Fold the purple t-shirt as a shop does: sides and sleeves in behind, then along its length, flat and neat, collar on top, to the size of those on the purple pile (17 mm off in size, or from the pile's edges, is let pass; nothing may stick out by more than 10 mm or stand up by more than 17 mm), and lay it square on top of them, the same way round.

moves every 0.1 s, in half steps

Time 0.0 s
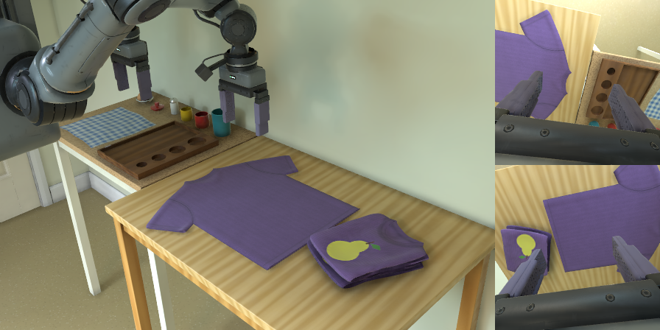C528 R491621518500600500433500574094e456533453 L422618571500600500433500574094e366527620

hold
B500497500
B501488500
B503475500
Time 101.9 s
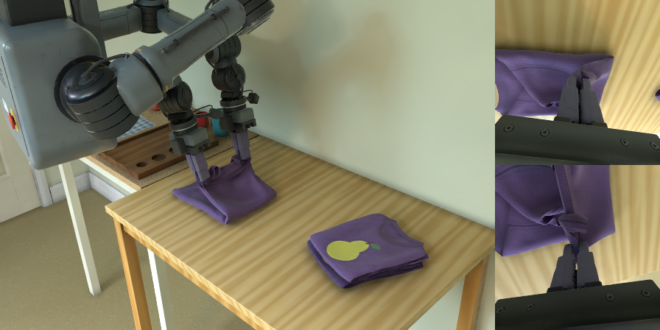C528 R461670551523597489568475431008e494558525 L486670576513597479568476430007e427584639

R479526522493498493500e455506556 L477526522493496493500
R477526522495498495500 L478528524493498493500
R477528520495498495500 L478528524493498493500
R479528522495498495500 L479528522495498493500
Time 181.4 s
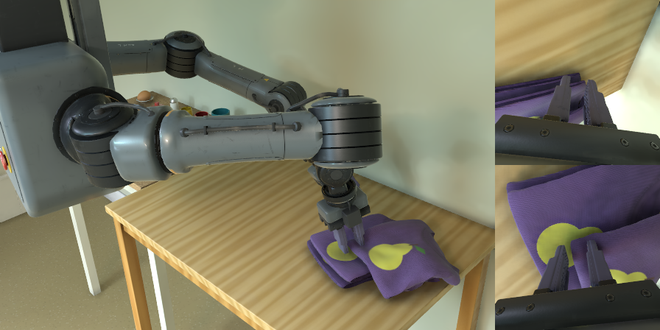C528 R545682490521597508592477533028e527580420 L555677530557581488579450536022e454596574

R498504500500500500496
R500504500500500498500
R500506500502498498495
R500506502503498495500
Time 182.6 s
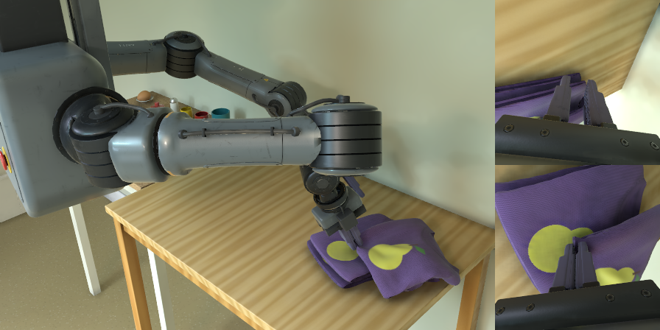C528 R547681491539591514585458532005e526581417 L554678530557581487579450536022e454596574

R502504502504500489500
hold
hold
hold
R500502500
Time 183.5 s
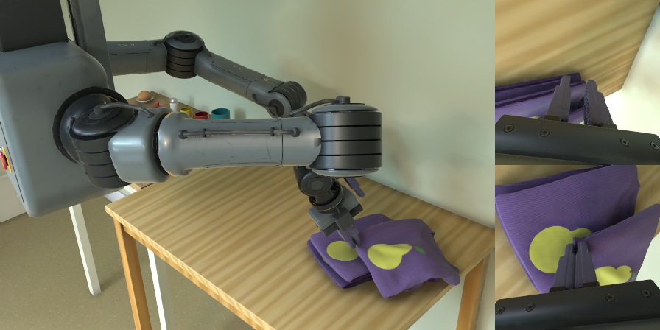C528 R546680492543589516584455531005e526581417 L555678530557581488579450536022e454596574

R487494506
R485496507
R483498507500500498500
R481498509
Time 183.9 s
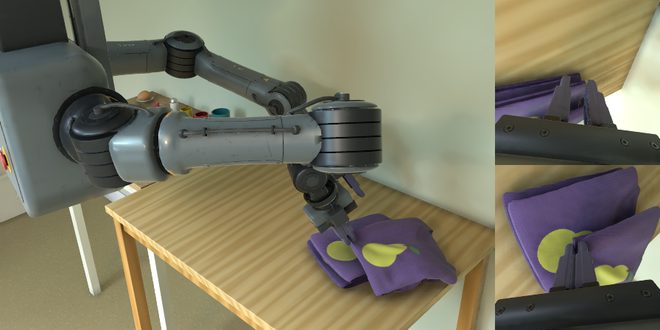C528 R543679493543589516583454531005e527581418 L554677530557581488579450536022e454596574

R478498512502498500500
R474498513
R472500513500498500500
R472500515500498498500
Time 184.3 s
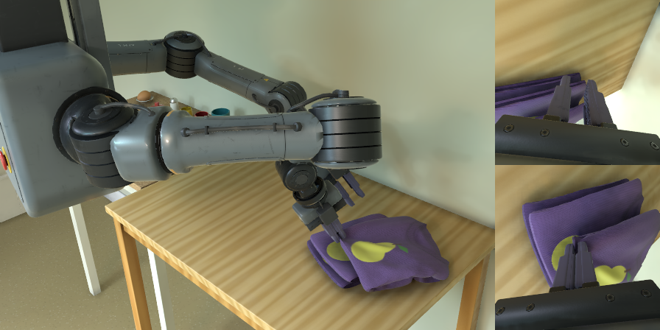C528 R538679495543589517583454532005e527581422 L554678530557581487579450536022e454596574

R470498515
R469498511500498500500
R473500511500496500500
R473502511
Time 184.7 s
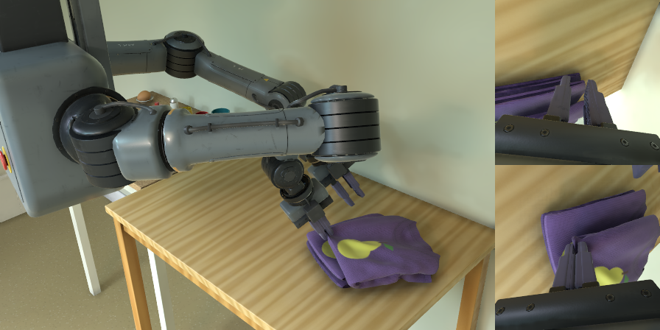C528 R532679498544588518582453533005e528581427 L554678530557581488579450536022e454596574

R475502510502498498500
R477502508
R477504506500498500500
R477504506
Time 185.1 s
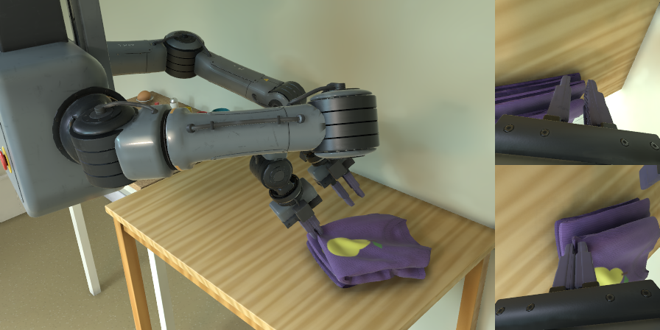C528 R526679500544588519581452534005e528582431 L554678530557581488579450536022e454596574

R479504506500498500500
R481506505
R484506503500498500500
R484504503e501498516
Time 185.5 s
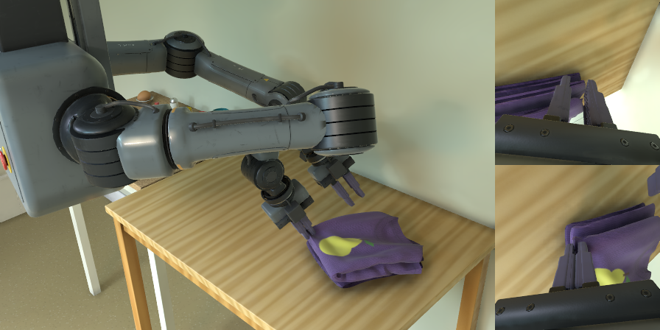C528 R523680501544588519580452535005e528583434 L554677530557581488579450536022e454596574

R486504502500498500500
R489504504
R492504501
hold
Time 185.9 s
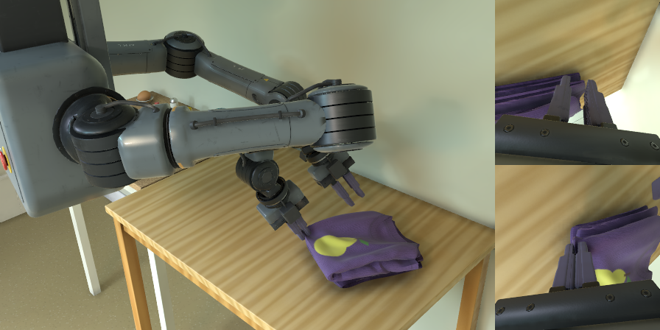C528 R520681501544587520580452535005e528582437 L554678530557581488579450536022e454596574

R498502500
hold
hold
R500500500500500500510
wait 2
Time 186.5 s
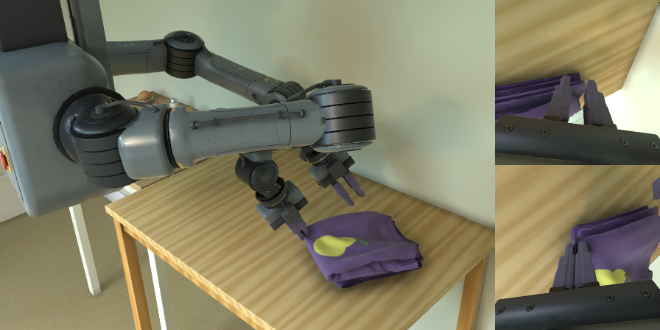C528 R520681501544587520580452535009e528582437 L554678530557581488579450536022e454596574

hold
R500500500500500500509
hold
R500500502500500500508
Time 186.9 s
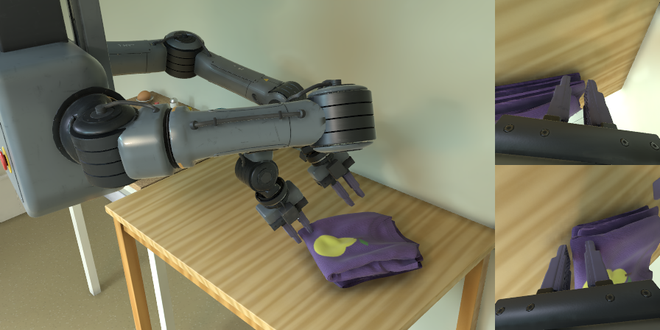C528 R520681501544588520580452535024e528583437 L554678530557581488579450536022e454596575

hold
R500500500
hold
hold
R494500499
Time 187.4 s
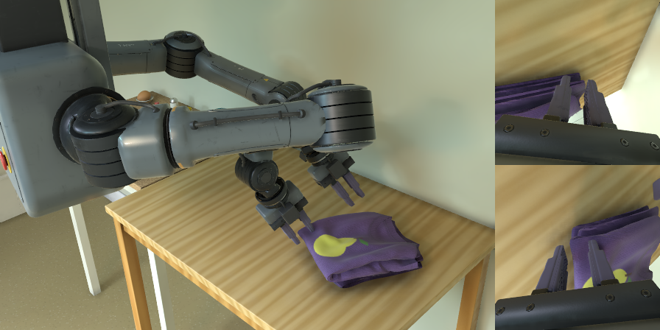C528 R520681501544588519580452535032e528583437 L554678530557581488579450536022e454596574

R487498496
R483496495
R483496493
R482496489
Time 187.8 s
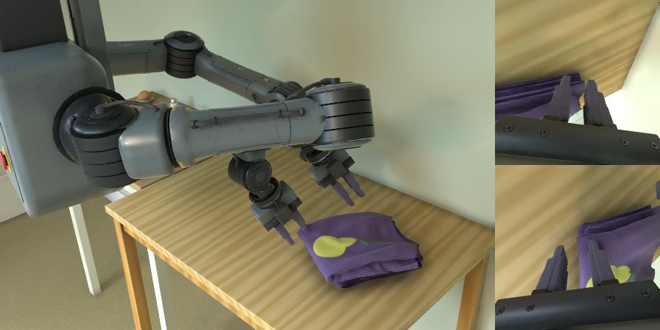C528 R516680500544588520580452535032e528582438 L554678530557581488579450536022e454596574

R480496487
R479494485500498500500
R482492481502498500500
R489490471
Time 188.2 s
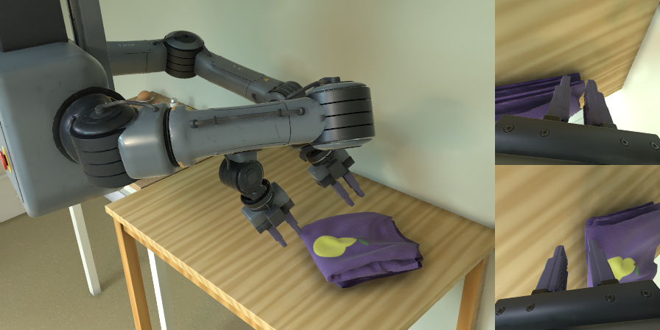C528 R512678496544587521580451536032e528582438 L554678530557581488579450536022e454596575

R494490463
R500488455502498502500
R508488450
R511490447
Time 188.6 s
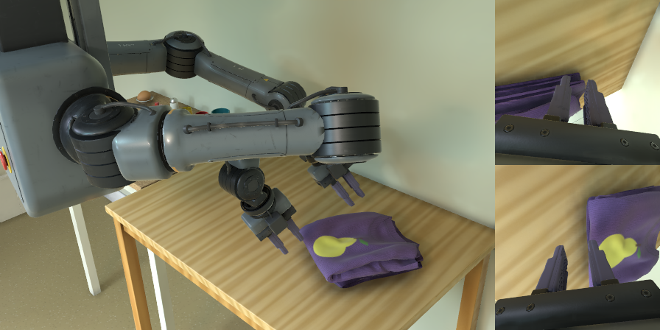C528 R513676486543587522580451536032e528581425 L554678529557581487579450536022e454596575

R512492451502498502500e483498401
R512494453504498501500
R514496453504498499500e468524386
R517498457504498499500e452530384
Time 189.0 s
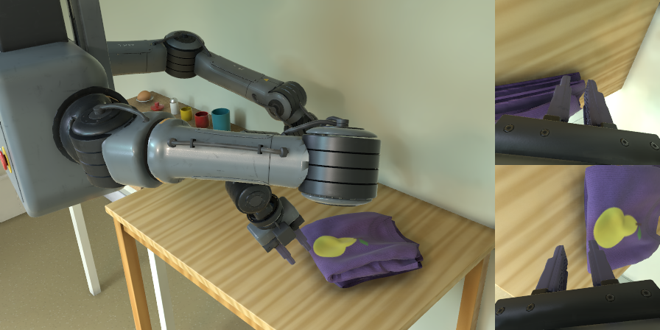C528 R516675476543587525579451536032e522583402 L554677530557581487579450536022e454596575

R517500457e447524391
R517498458504498499500e442516400
R520498462e440514413
R517500467502498502500e443514431
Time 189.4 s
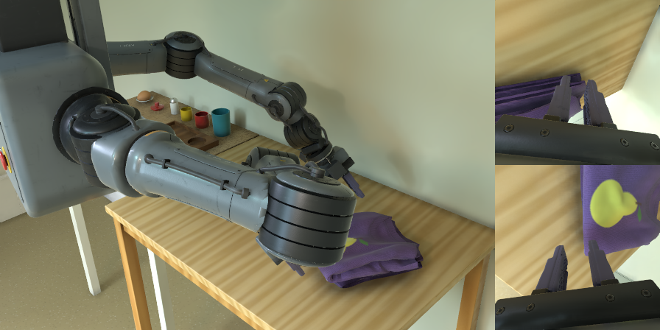C528 R519674467543586527579450536032e510587381 L554677529557581487579450536022e454596575

R517498471
R516500473502500500500
R513500480504500499500
R506500487
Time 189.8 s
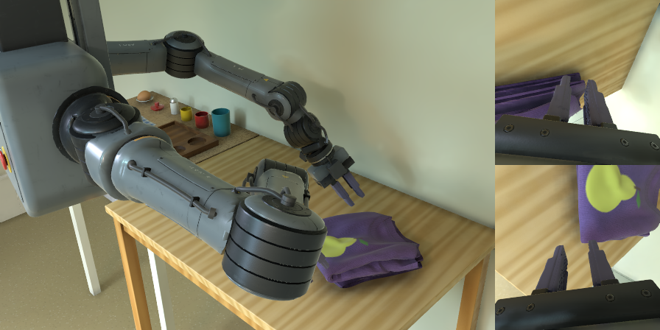C528 R523675461542586529579449535032e500589370 L554678530557581487579450536022e454596574

hold
hold
hold
R502502502 L490498500502500500500
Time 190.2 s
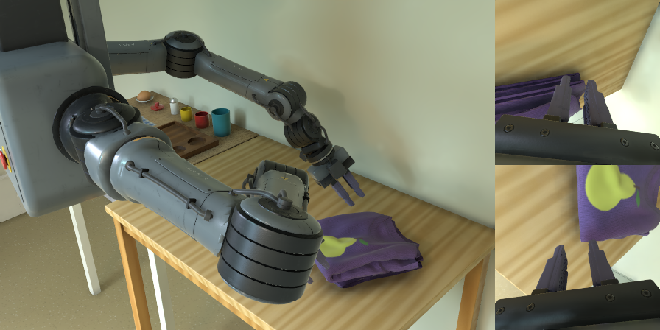C528 R522674461542586529579449535032e499589369 L554678530557581488579450536022e454596574

L480494499
L474492502504500497500
R500500502500502500500 L470494501506500497503
R500500502 L465494500e490482522
